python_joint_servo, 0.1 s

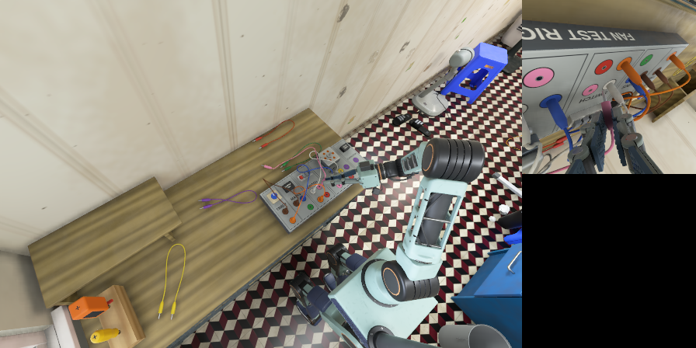R joints 28 32 -27 125 71 82 -136, 416 -106 95, 52 71 -48, -63 70 35, 11. Torso joints 310. Base. Camera 248 396 952, 36 -30 -88, -58 -81 4
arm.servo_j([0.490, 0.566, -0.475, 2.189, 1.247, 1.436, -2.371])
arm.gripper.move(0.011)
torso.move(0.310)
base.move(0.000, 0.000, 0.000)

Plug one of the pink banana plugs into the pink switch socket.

arm.servo_j([0.485, 0.568, -0.471, 2.195, 1.257, 1.422, -2.382])
arm.gripper.move(0.000)
torso.move(0.309)
